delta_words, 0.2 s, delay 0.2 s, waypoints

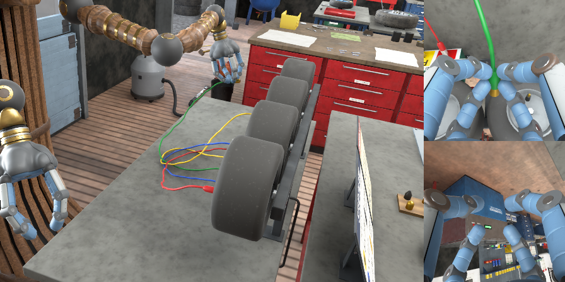R -298 576 632, 39 78 -49, 85 -51 -14, 47, tips 0 -33 179, 33 0 179, 0 33 179, -33 0 179. L 144 567 1643, 36 92 -14, -32 26 91, 17, tips 0 18 173, 17 0 173, 2 -19 175, -19 2 175. Base. Camera 829, 5 47 88, 100 -10 0

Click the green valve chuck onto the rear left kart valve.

R near 1 close 1t500500500i500500500m500500500r500500500 L right 111 down 44 away 53 tipaway 2 tipleft 7 close 15t501493496i492505495m486519487r517486489 B501500500
